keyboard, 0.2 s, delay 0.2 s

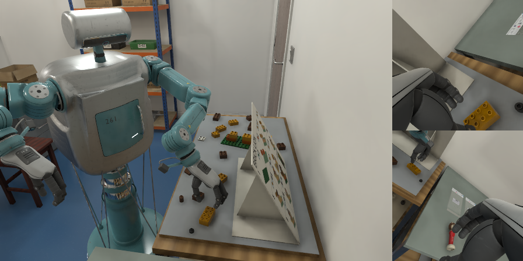R -380 434 500, 0 100 0, 90 0 -43, 43, tips 15 18 125, 21 76 125, 4 76 125. L 16 577 617, 0 100 0, -91 0 42, 42, tips 15 -18 125, 21 -75 126, 4 -76 125. Base. Camera 659, -2 47 88, 100 4 0

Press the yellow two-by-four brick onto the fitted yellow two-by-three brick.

L> f16
